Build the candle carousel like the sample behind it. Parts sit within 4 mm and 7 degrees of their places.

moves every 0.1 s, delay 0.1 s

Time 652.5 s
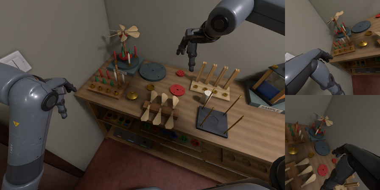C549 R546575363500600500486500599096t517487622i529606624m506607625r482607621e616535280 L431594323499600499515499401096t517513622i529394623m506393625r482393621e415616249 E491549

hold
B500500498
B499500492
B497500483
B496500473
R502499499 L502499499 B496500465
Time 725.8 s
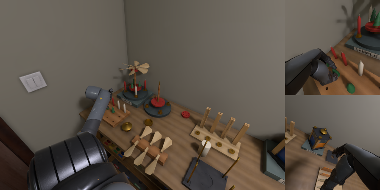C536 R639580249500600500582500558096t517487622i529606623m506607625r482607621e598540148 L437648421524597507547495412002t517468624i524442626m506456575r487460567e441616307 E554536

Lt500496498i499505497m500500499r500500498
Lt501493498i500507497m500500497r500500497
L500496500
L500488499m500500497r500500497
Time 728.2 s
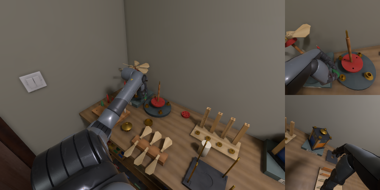C536 R639580249500600500582499558096t517487622i529606623m506607625r482607621e598540148 L509630431523597488471495405000t516467623i524443625m506456566r487459558e462603333 E554536

L536506524501506500500
L527504518501503500500
L516502511
L506501505
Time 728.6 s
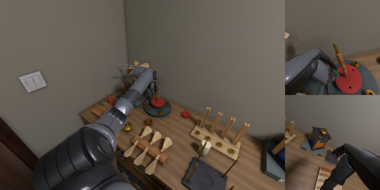C536 R639580249500600500582500558096t517487622i529606623m506607625r482607621e598540148 L523633439522597486463495407000t516467623i524443625m506456566r487459558e474594340 E554536

hold
hold
hold
L501502500
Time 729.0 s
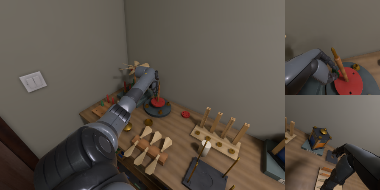C536 R639580249500600500582499558096t517487622i529606623m506607625r482607621e598540148 L524633440522597487463496407000t516467623i524443625m506456566r487459558e475594340 E554536

L502503501501500500500
L501503501t503493498m500499499r500499499
L500503500501500500500
L500504500
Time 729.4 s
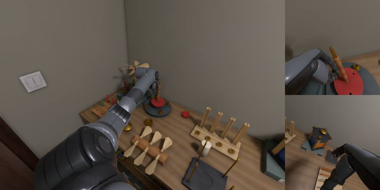C536 R639580249500600500582500558096t517487622i529606623m506607625r482607621e598540148 L524635441522597488463497407000t517466623i524443625m506456565r487458558e475595340 E554536

L500505500
hold
hold
hold
